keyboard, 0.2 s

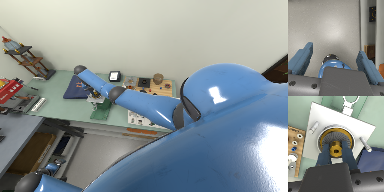R -395 628 471, -1 100 0, -92 0 -40, 26. L -517 716 -38, -32 94 12, 37 1 93, 94. Base. Head -38 55. Camera 1636, 0 82 57, 100 0 0

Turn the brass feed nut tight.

R> x7
